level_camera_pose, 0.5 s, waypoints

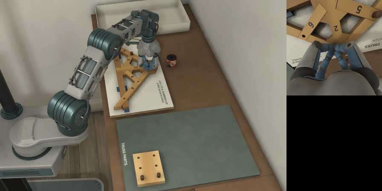R 9 1060 1180, 1 100 1, 77 -1 64, 7, tips 0 -14 156, 13 0 156, 0 12 156, -13 0 156. Base. Camera 1115, -1 73 68, 100 2 0
R502765545501600501577499564007t500500500i500500500m500500500r500500500 B500500500

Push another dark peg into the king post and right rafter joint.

R502765545501600500577499564021t500490500i511500500m500511501r489500500
